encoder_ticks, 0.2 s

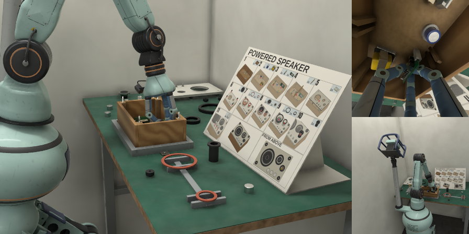R joints 9 9 137 -35 18 27, 327 -108 54, 14 -22 -96, 99 -3 15, 8, tips 0 -18 149, 8 5 147, -7 5 148. Torso joints 209. Base. Camera -62 -1243 481, 33 89 -32, 94 -34 0
2153,2145,3606,1651,2247,2351,8,0,-18,149,8,5,147,-7,5,148,209,0,0,2048

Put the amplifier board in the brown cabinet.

2152,2146,3605,1651,2247,2352,16,0,-24,148,12,9,147,-10,8,149,209,0,0,2048
